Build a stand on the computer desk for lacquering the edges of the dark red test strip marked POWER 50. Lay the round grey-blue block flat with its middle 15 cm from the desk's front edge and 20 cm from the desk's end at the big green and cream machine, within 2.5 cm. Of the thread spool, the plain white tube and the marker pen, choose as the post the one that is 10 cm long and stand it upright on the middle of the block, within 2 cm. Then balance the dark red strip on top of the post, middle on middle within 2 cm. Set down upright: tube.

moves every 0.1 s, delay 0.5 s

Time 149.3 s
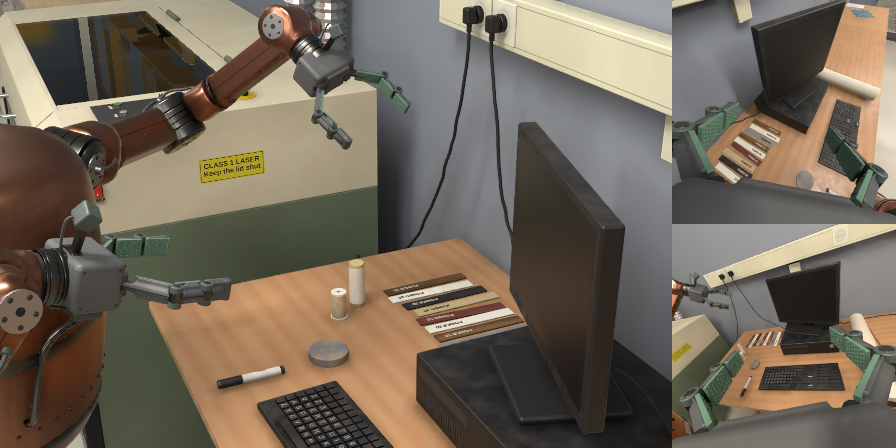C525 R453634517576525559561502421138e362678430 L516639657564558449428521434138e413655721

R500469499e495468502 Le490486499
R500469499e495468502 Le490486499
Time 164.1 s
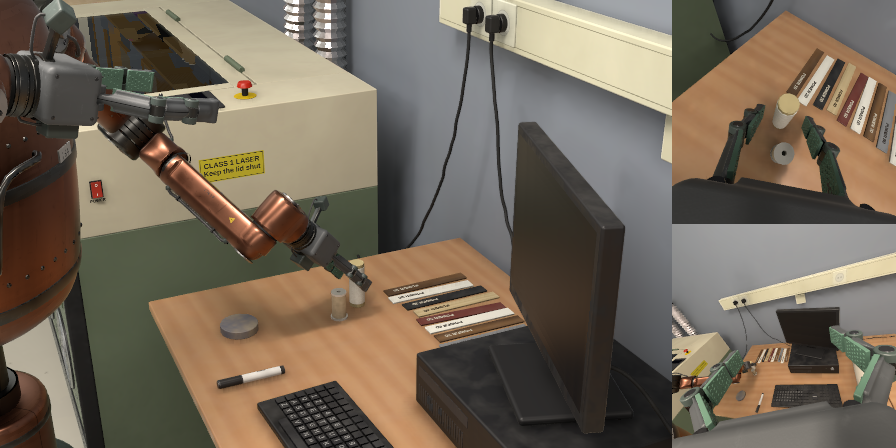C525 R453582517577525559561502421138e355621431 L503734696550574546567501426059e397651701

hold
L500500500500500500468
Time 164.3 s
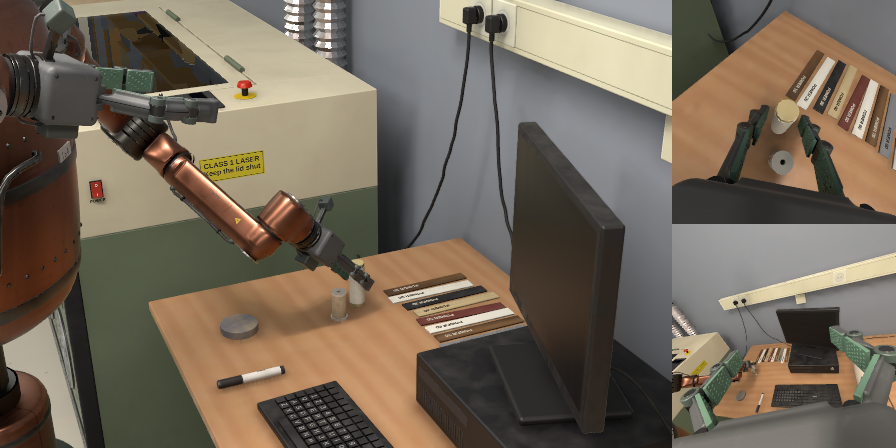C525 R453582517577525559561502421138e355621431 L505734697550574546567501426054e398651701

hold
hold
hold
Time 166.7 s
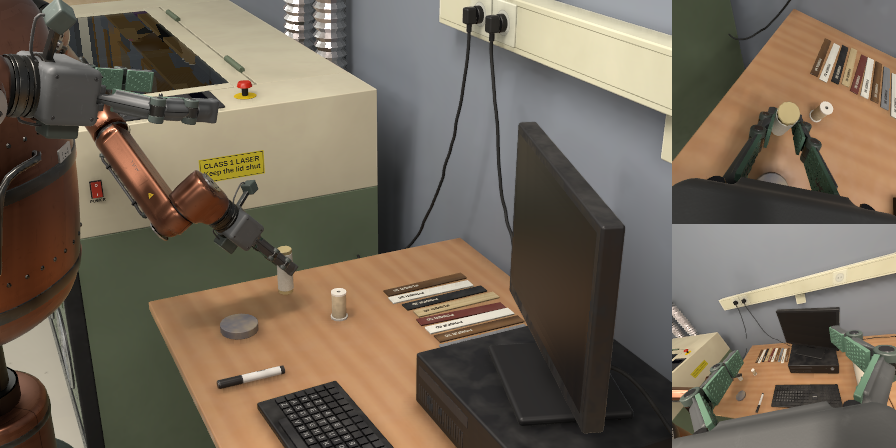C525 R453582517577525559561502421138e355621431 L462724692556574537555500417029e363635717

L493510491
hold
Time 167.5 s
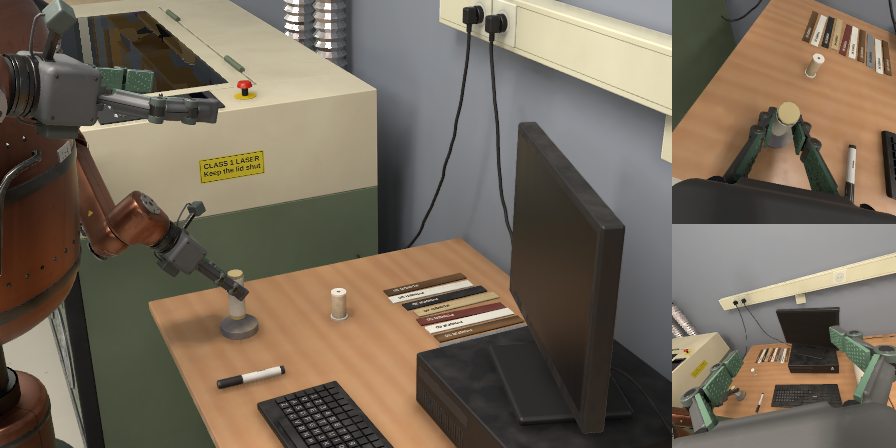C525 R453582517577525559561502421138e355621431 L444727673559574533548500412029e353640712

hold
hold
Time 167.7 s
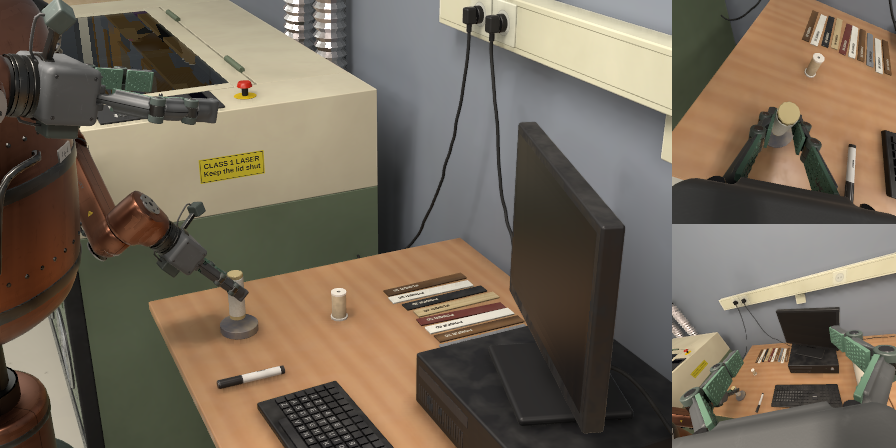C525 R453582517577525559561502421138e355621431 L444727673559574533548500412029e353640712

hold
hold
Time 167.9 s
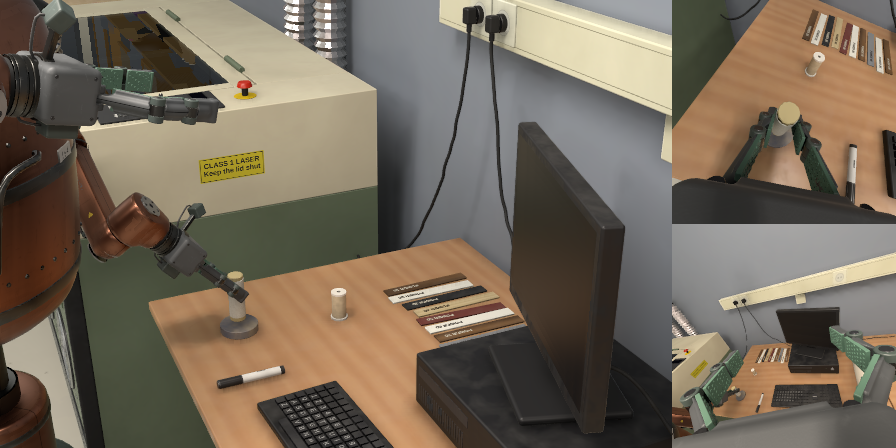C525 R453582517577525559561502421138e354621431 L444728674559574533548500412029e353640711

hold
L500500501500500500525
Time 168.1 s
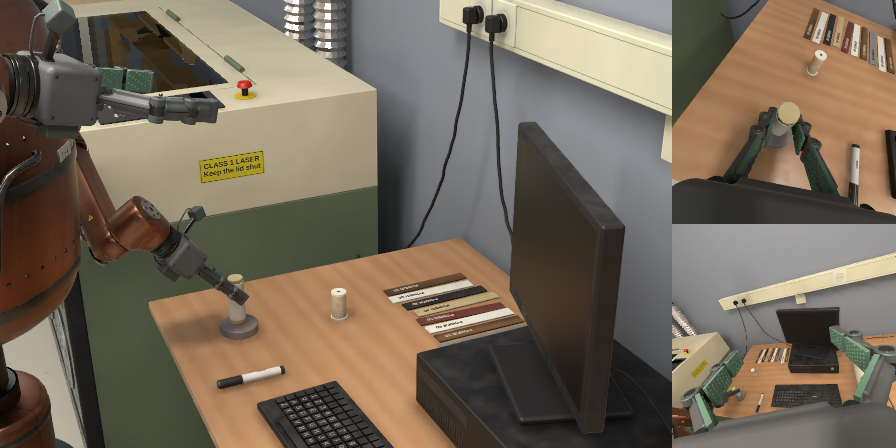C525 R453582517577525559561502421138e354621431 L444730674559574533548500412029e353641711

hold
hold
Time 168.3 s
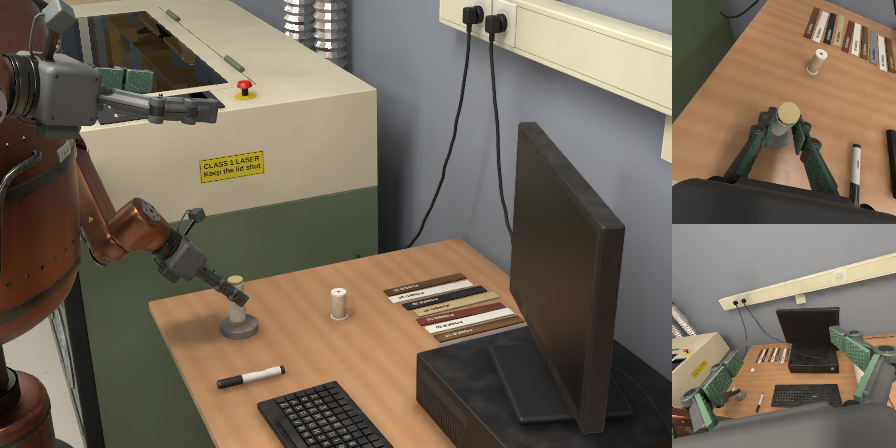C525 R453582517577525559561502421138e354621431 L444730674559574533548500412029e353641711

hold
hold
hold
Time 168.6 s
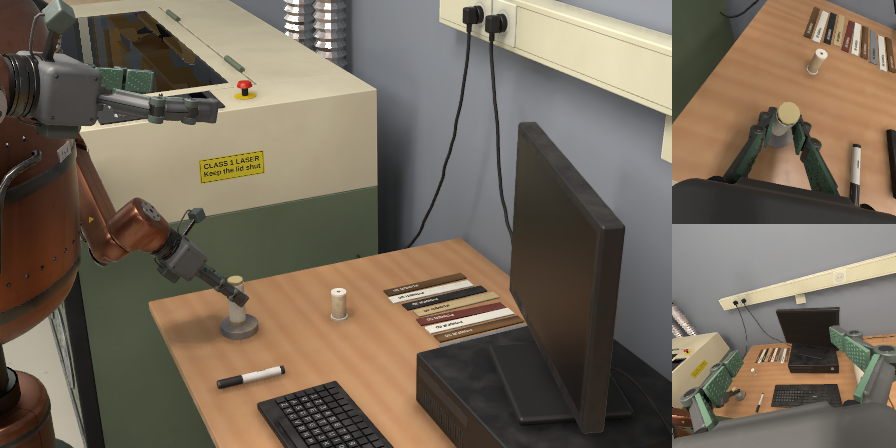C525 R453582517577525559561502421138e354621431 L444730674559574533548500412029e353641711

L498495499
L495486497
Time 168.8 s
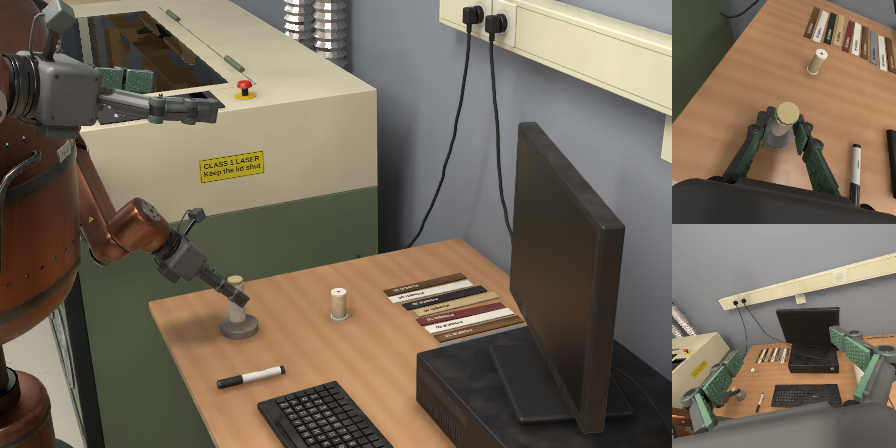C525 R453582517577525559561502421138e354621431 L444730674559574533548500412042e353641711

L499474498
L509463502
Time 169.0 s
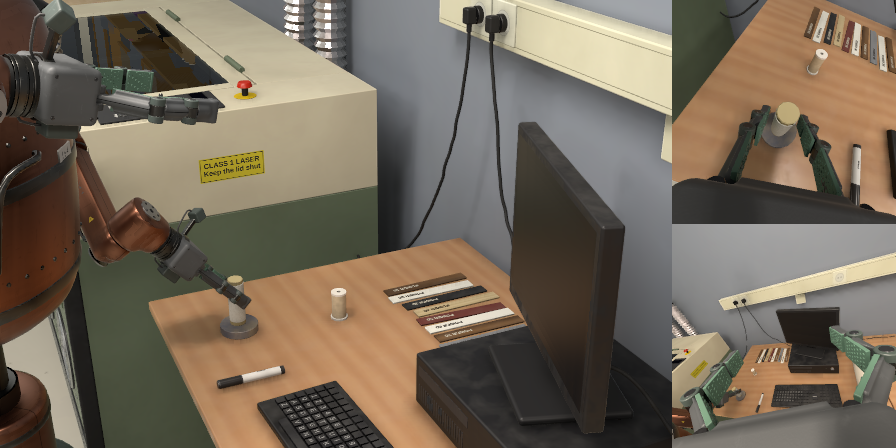C525 R453582517577525559561502421138e354621431 L444730674559574533548500412054e353641711

L526464510500501499500
L543475517500502499500
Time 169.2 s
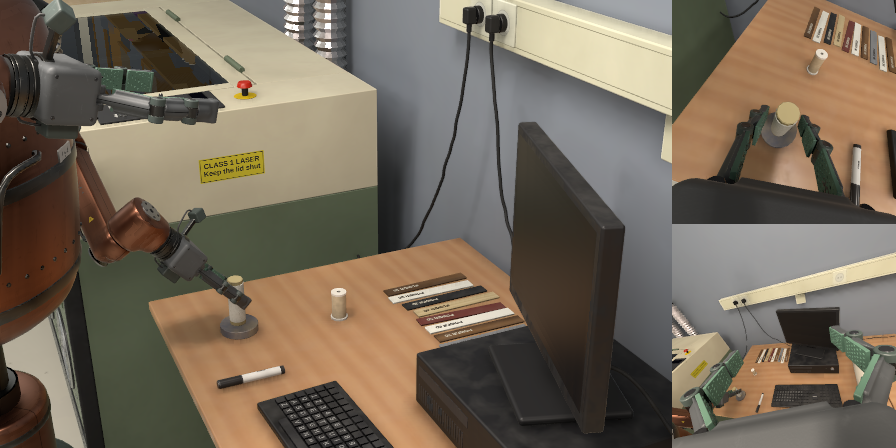C525 R453582517577525559561502421138e354621431 L443730674559574533548500412054e353641711

L556487521500503499500
L564495522
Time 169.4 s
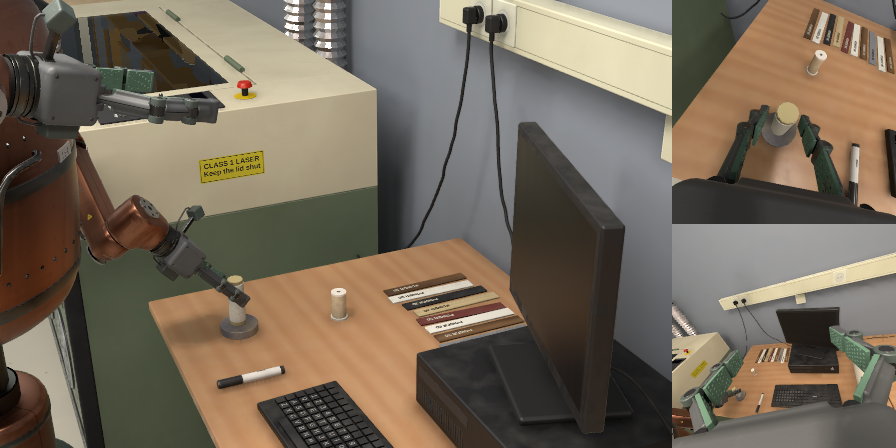C525 R453582517577525559561502421138e355621431 L443727673559574533548500412054e353639712

L567498519501503499500
L569499515501503499500
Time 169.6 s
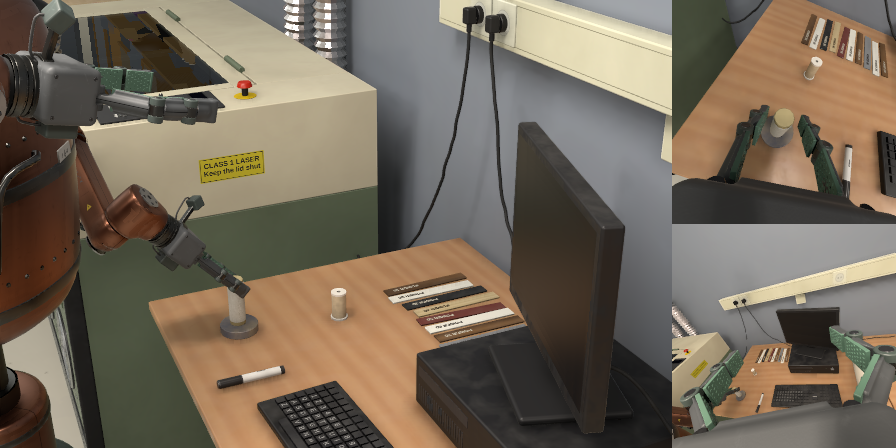C525 R453582517577525559561502421138e354621432 L445720674559574532548500412054e355636714

L569499511501504499500
L570499507500504499500
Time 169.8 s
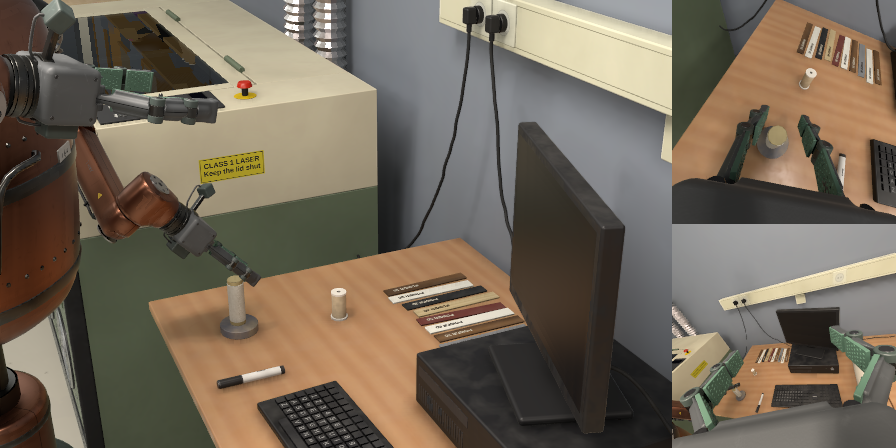C525 R453582517577525559561502421138e354621431 L454718678560573532547500412054e360634717

L570501503500504499500e545510489
L570504499500504499500e544515485
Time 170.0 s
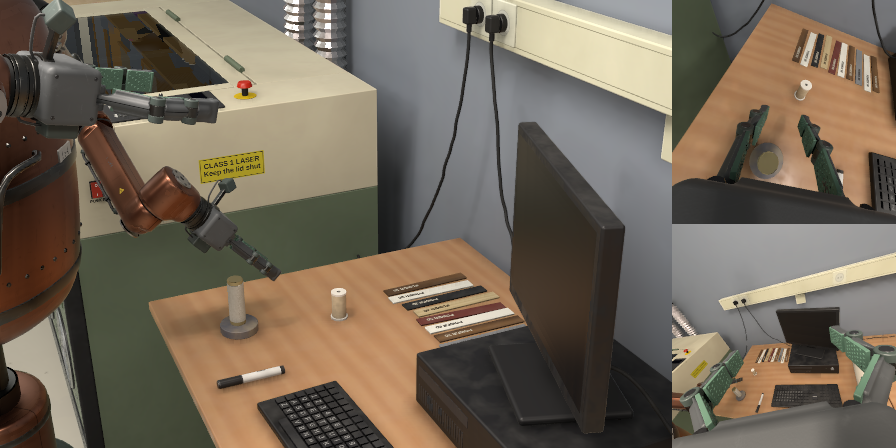C525 R453582517577525559561502421138e354621431 L464717681561573531545500411054e367634718

L569509495500504499500e544519479
L567515491500504498500e545521475
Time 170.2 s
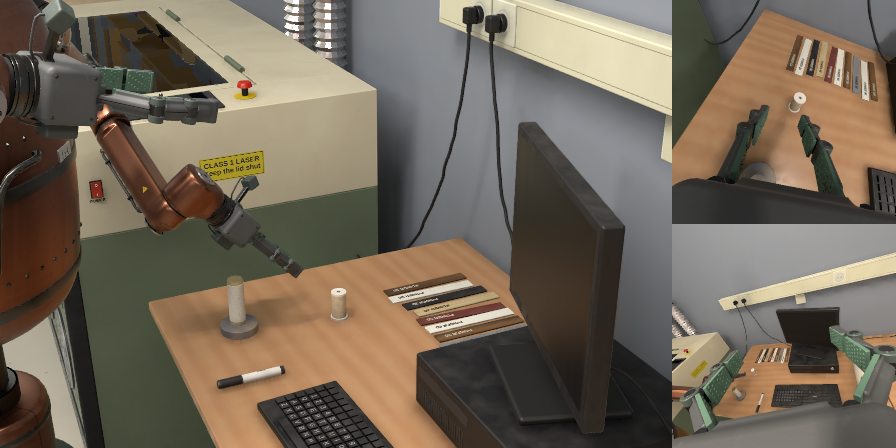C525 R453582517577525559561502421138e354621431 L475717683562573530544500410054e375634717

L565521488500504498500e544523470
L562527485e544526464
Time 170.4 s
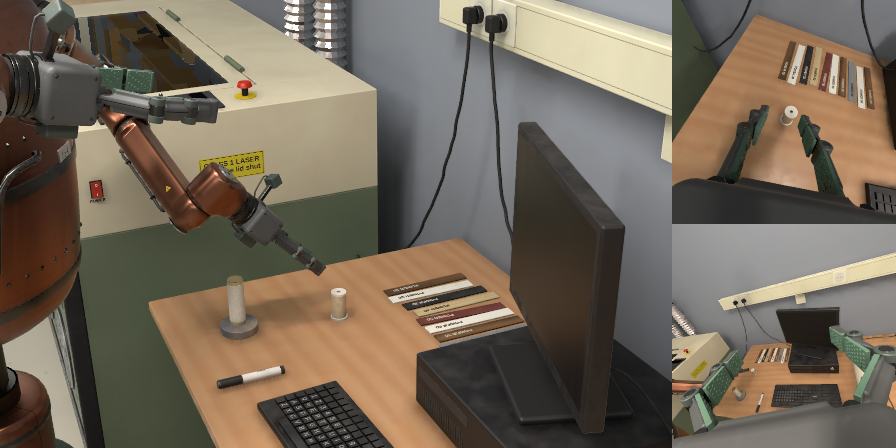C525 R453582517577525559561502421138e354621431 L487718684563572529542500409054e382635716

L559531482501503499500e542527459
L555534480501503499500e541527455
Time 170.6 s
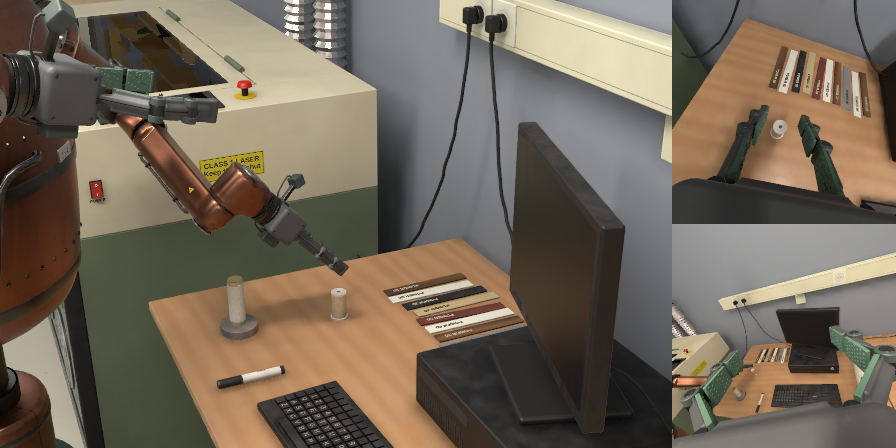C525 R453582517577525559561502421138e355621431 L498719684564572528540500408054e389638713

L548531481e536523457
L538526485500502499500
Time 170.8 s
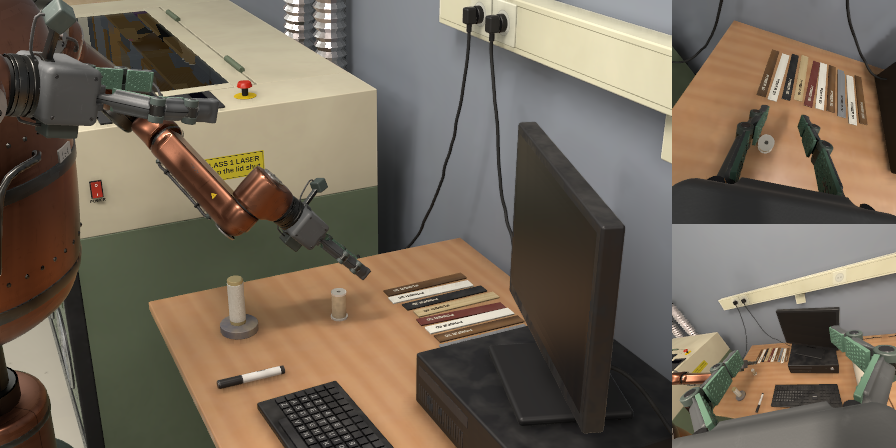C525 R453582517577525559561502421138e355621431 L509722683565571526538500407054e397642709

L525518489
hold
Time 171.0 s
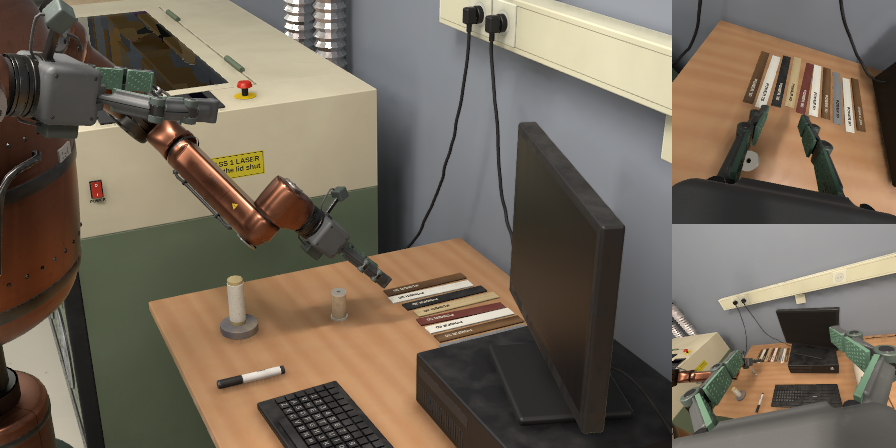C525 R453582517577525559561501421138e355621431 L519727681566571526537500407054e404646703

hold
hold
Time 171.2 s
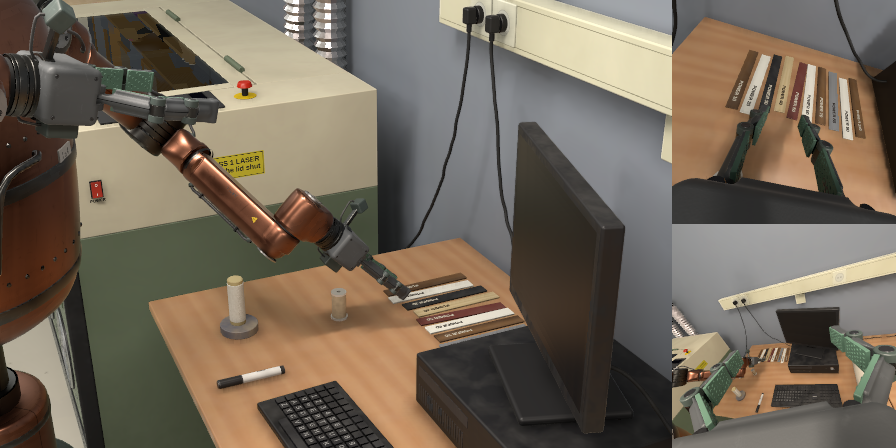C525 R453582517577525559561502421138e355621431 L528732678566570525535500406054e410650696

hold
hold
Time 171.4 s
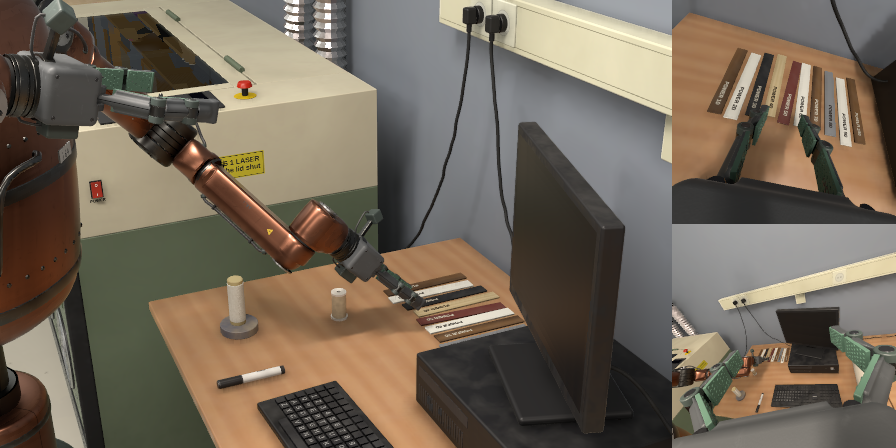C525 R454582517577525559561502421138e355621431 L533735676567570525534500406054e415652691

L502504501500501500460
L504508502500501500460
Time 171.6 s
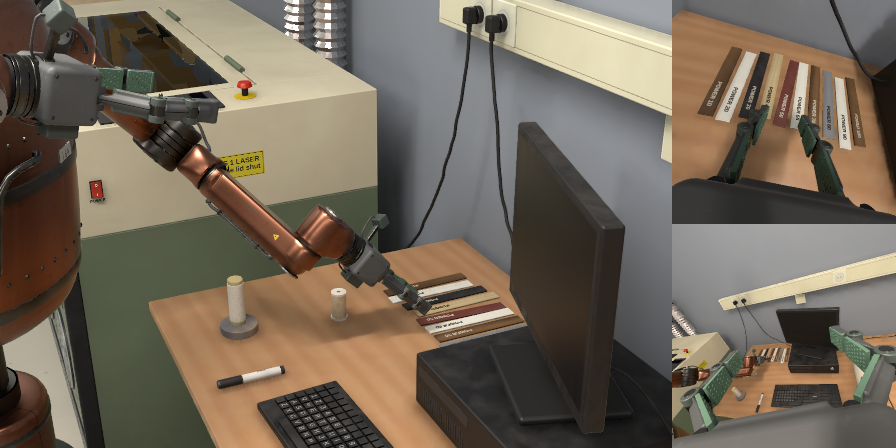C525 R453582517577525559561501421138e355621431 L534736675567570524534500406054e415653689

L507512503500501500460
L507513504500501500460
L507514503500502500460
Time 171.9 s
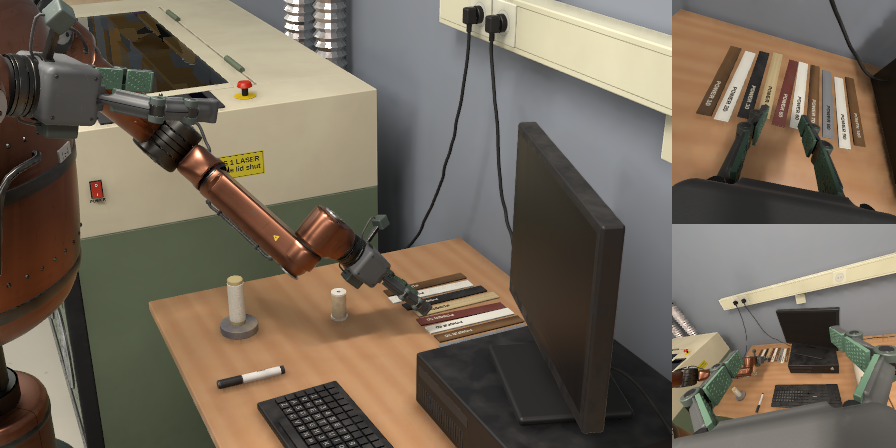C525 R453582517577525559561502421138e355621431 L534737675567570524534500406054e416653689

L506514503
L504512502
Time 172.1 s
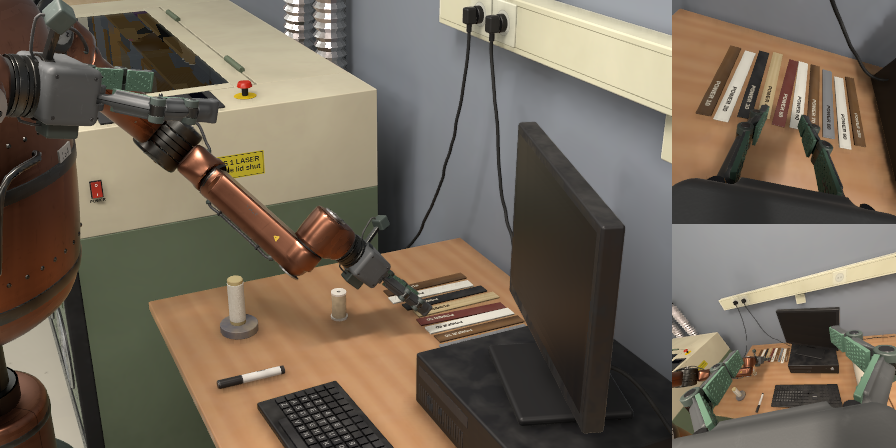C525 R453582517577525559561502421138e355621431 L535738675567570524533500406049e416653689

L502511502
L501510501
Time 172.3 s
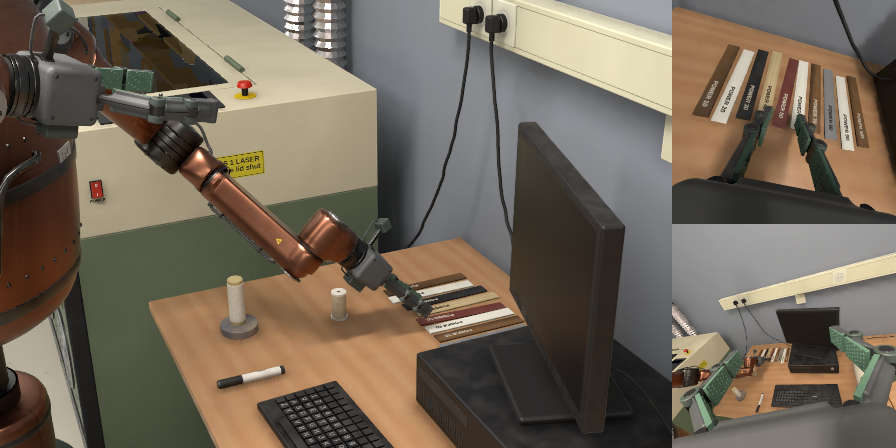C525 R453582517577525559561502421138e355621431 L536740676567570524533500406033e417654687

L500509499
L495506498
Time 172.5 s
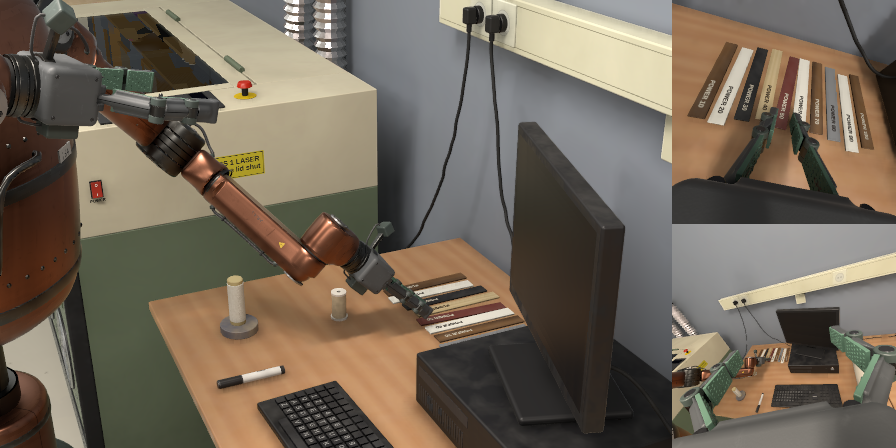C525 R453582517577525559561502421138e355621431 L537742676568570523532500405015e418655685

L491503497
L486503497
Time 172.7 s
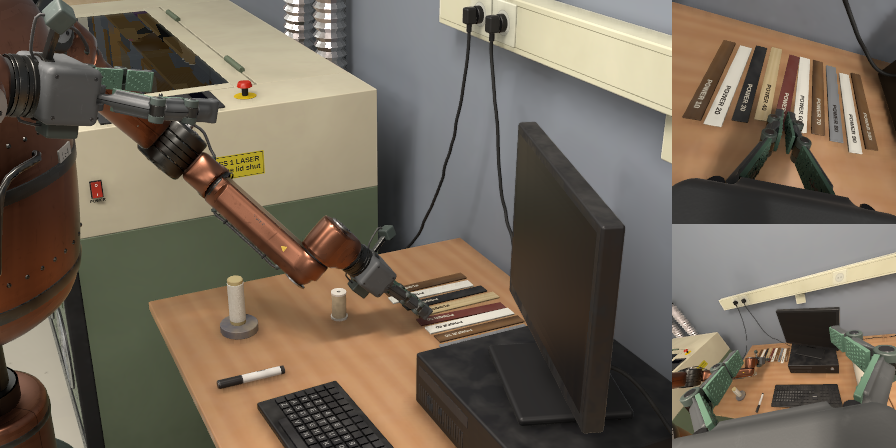C525 R453582517577525559561502421138e355621431 L537744677568570523532500405000e418655684

L485502497
L488499498
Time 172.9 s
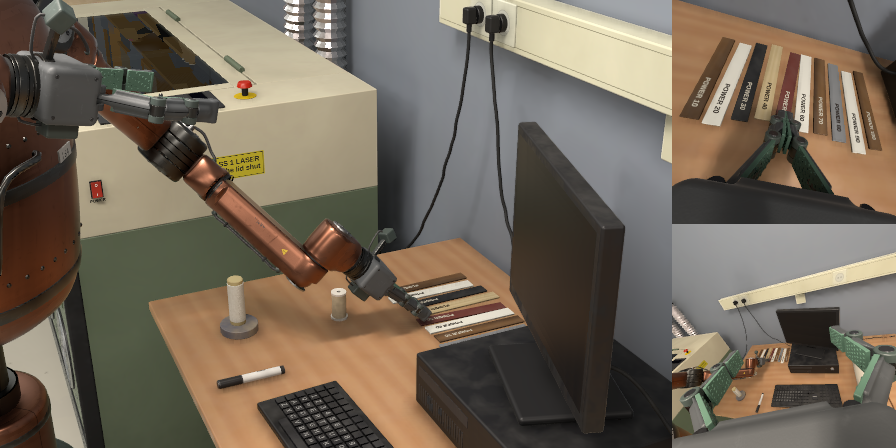C525 R453582517577525559561502421138e355621431 L538746677568570523532500405000e419656683

L493496498
L497493500
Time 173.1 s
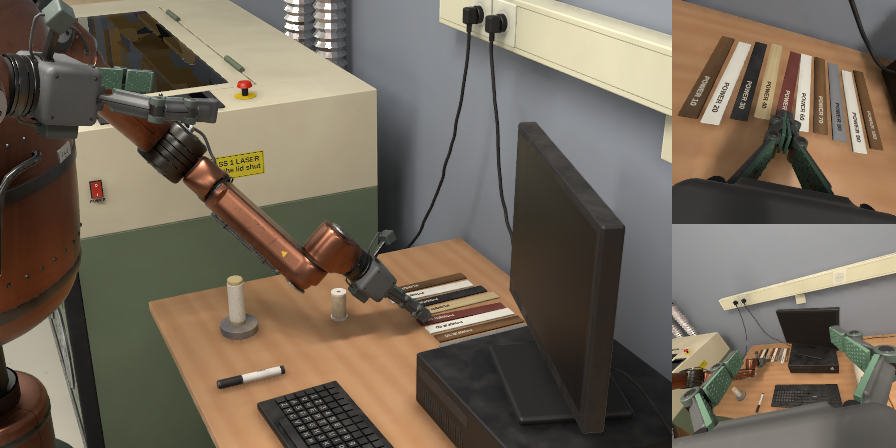C525 R453582517577525559561502421138e355621431 L537746676568570523532500405000e418656683

L499491500
hold
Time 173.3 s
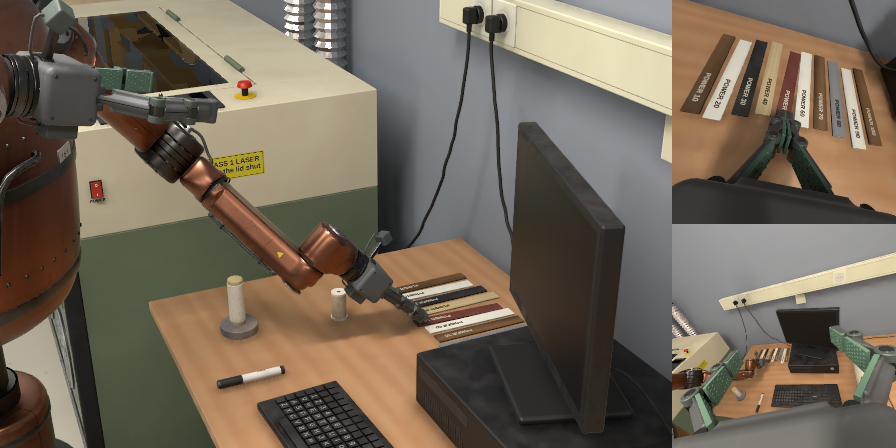C525 R453582517577525559561502421138e355621431 L535746675568570523532500405000e416657684

L500496500
hold
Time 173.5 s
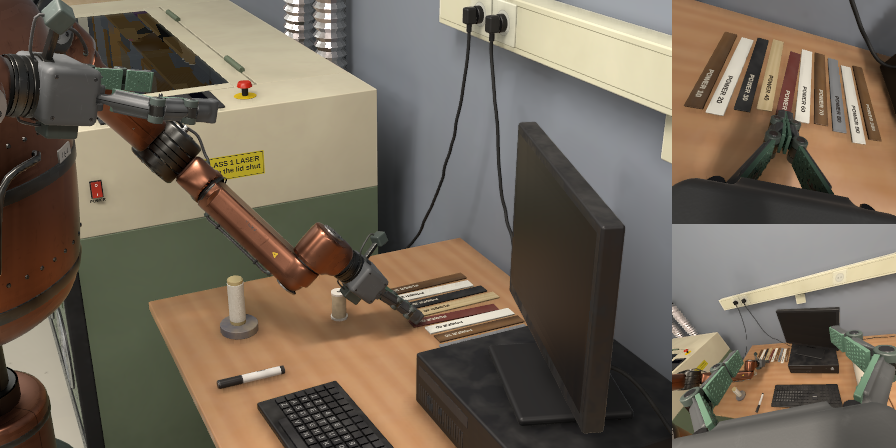C525 R453582517577525559561502421138e355621431 L533746675568570523532500405000e415657685

hold
L500500500500500500540
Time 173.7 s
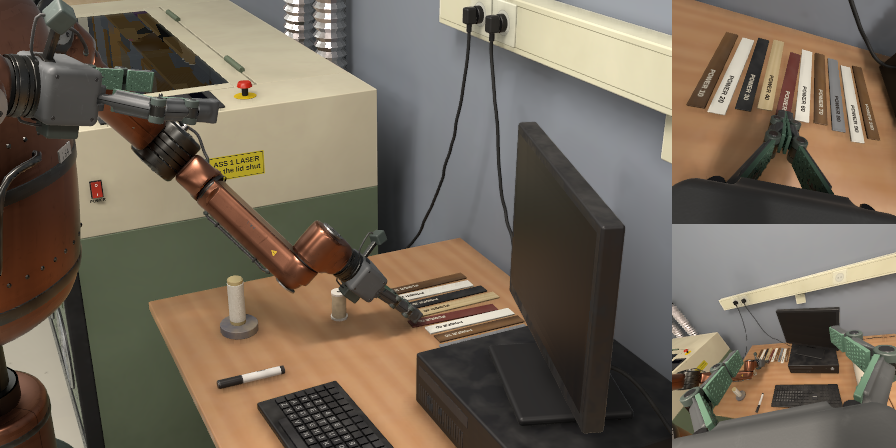C525 R453582517577525559561502421138e355621431 L533744675568570523532500405000e415656686

L500500500500500500540
L500500500500500500540
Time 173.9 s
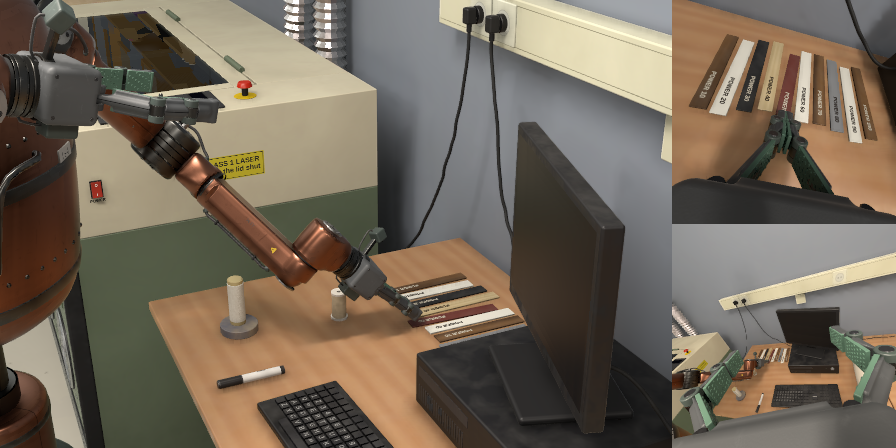C525 R453582517577525559561502421138e355621431 L533743675568570522532500405000e415656687

L500500500500500500540
hold
hold
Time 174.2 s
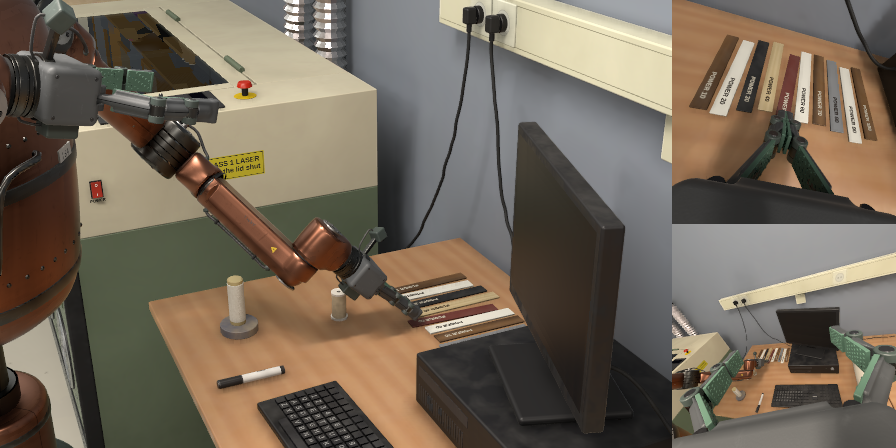C525 R453582517577525559561502421138e355621431 L533743675568570523532500405000e415655687

hold
hold
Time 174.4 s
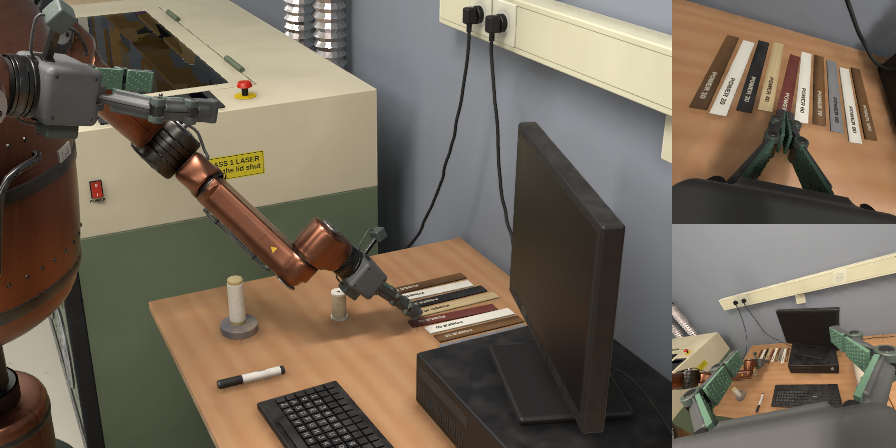C525 R453582517577525559561502421138e355621431 L533743675568570523532500405007e415655687

hold
L499502500
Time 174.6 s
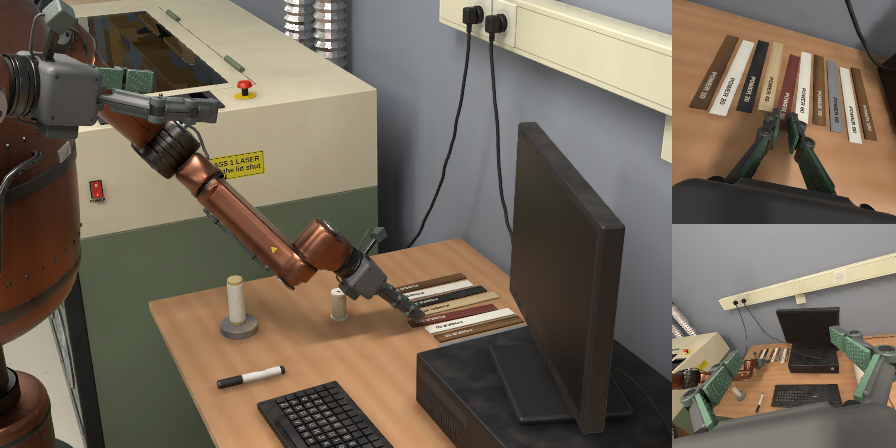C525 R453582517577525559561502421138e355621431 L533743675568570523532500405024e415655687

L499505500
L499508500
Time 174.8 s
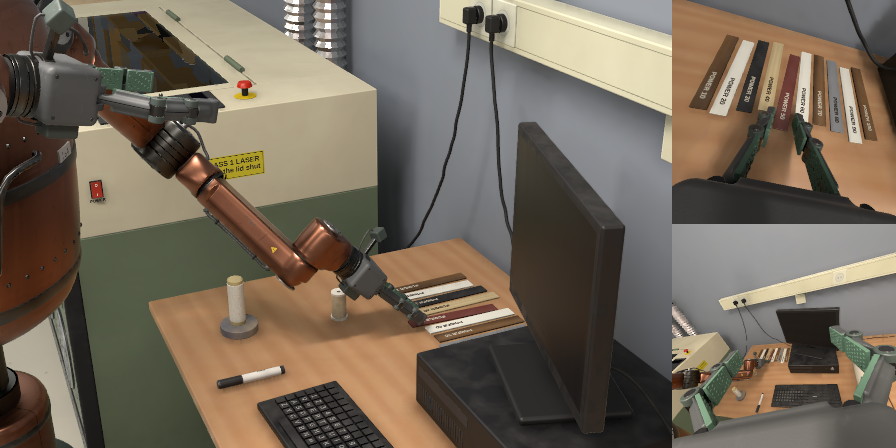C525 R453582517577525559561502421138e355621431 L533743675568570523532500405042e415655687

L500509499
L500507499
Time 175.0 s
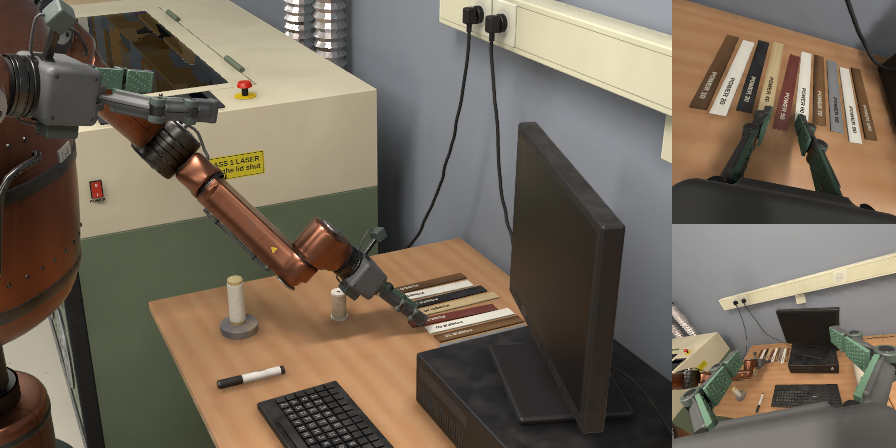C525 R453582517577525559561502421138e355621431 L533743675568570523532500405043e415655687

hold
hold
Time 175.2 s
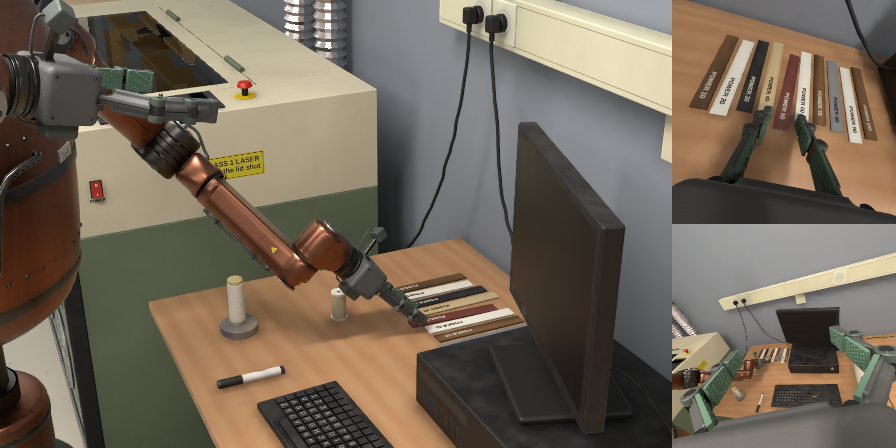C525 R453582517577525559561502421138e355621431 L533744675568570523532500405043e415656686

hold
L500502500500500500490
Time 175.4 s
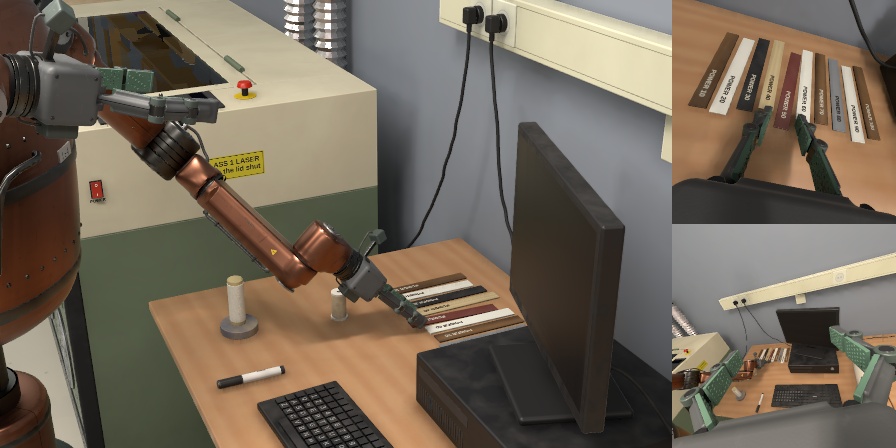C525 R453582517577525559561502421138e355621431 L533745675568570523532500405043e415656685

L500502500500500500490
L499502501500500500471
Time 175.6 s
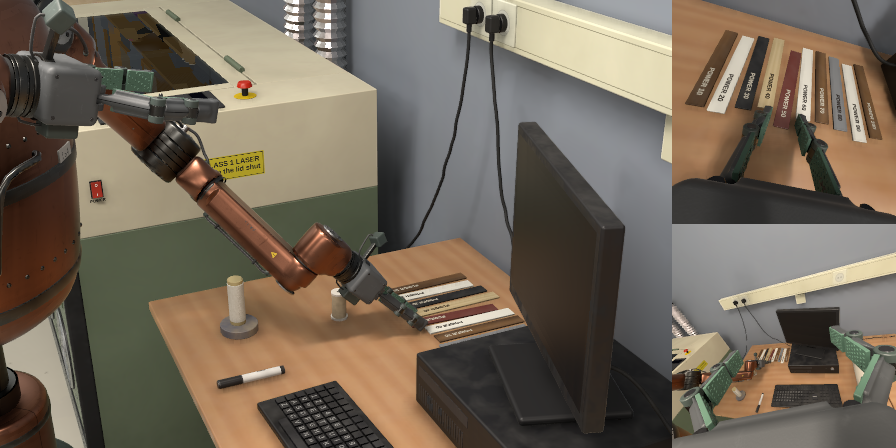C525 R453582517577525559561502421138e355621431 L533746675568570523532500405043e415657685

L499502501
hold
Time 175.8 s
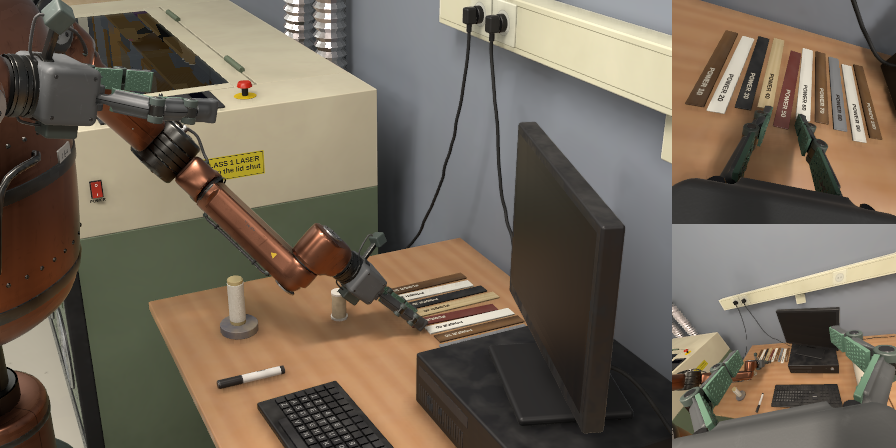C525 R453582517577525559561502421138e355621431 L533746675568570523532500405043e415657685

hold
hold
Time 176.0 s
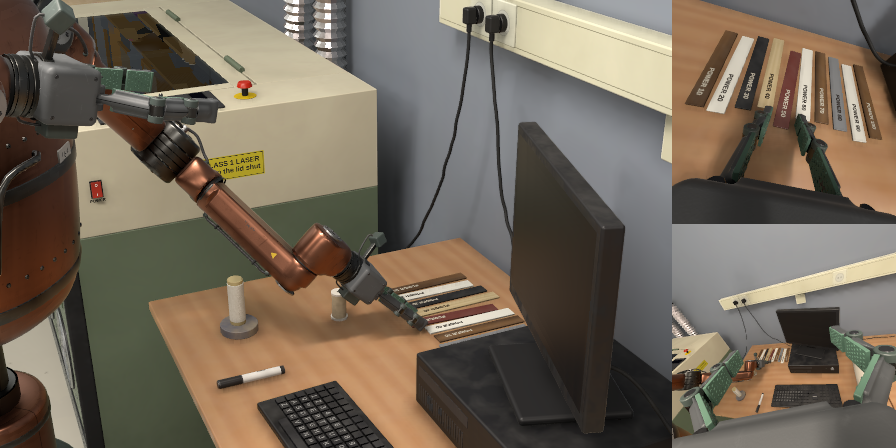C525 R453582517577525559561502421138e355621431 L533746675568570523531500405036e415657685

hold
hold
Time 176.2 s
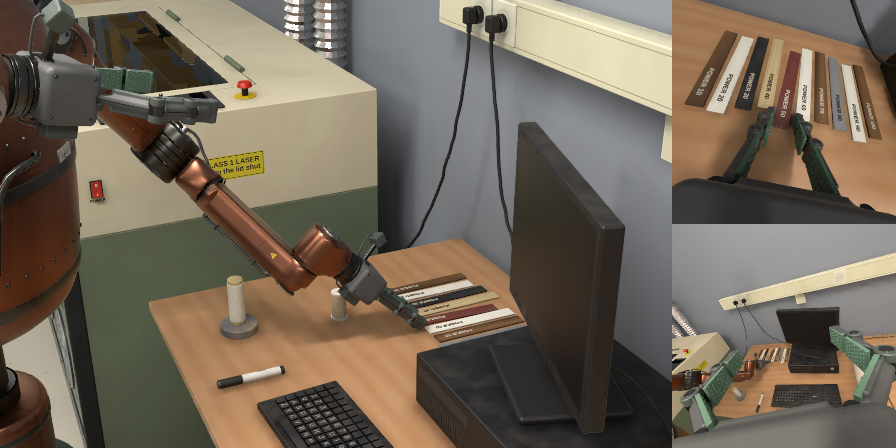C525 R453582517577525559561502421138e355621431 L533746675568570523531500405028e415657685

L498494500
L497484500
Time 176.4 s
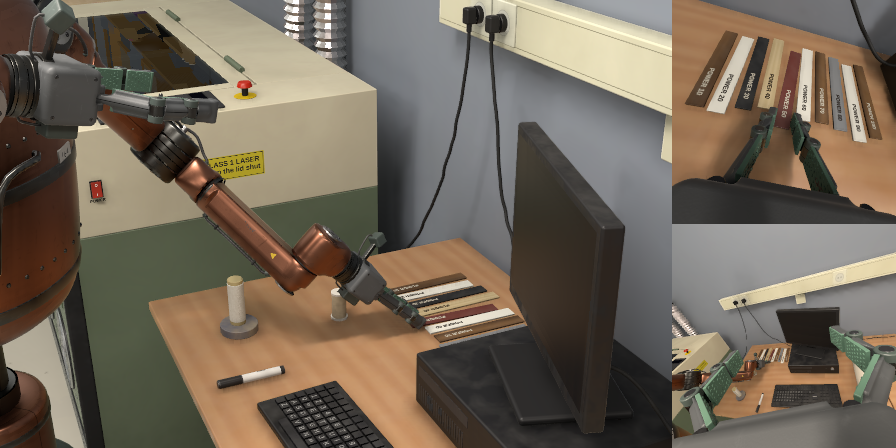C525 R453582517577525559561502421138e355621431 L533746675568570523531500405027e415657685

L487469499
L474458498
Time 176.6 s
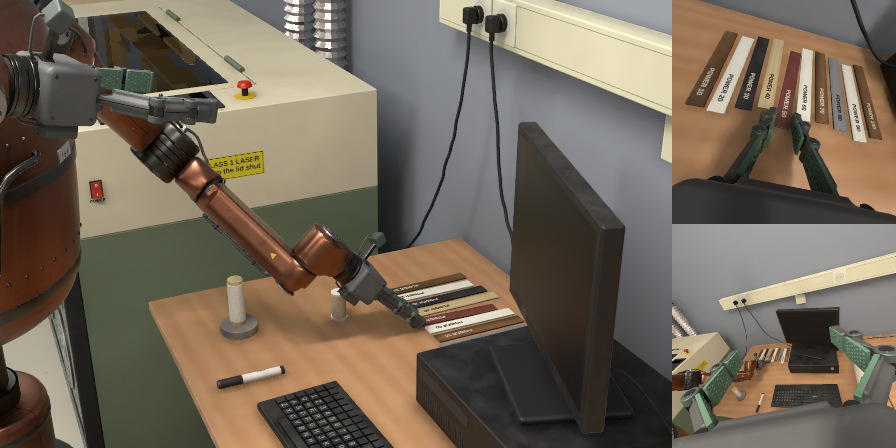C525 R453582517577525559561502421138e355621431 L533746675568570523531500405026e415657685

L459454497
L449454497500500500500
